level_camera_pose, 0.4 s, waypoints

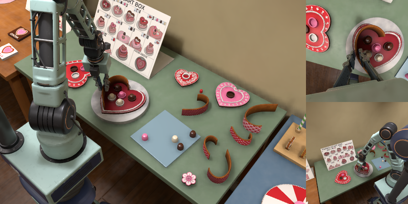R -216 997 991, 3 99 14, 99 -1 -16, 16. Base. Camera 1074, 0 74 67, 100 1 0
R446749498503599514599499484016 B500500500

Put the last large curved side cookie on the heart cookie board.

R447738498503599514599499483016
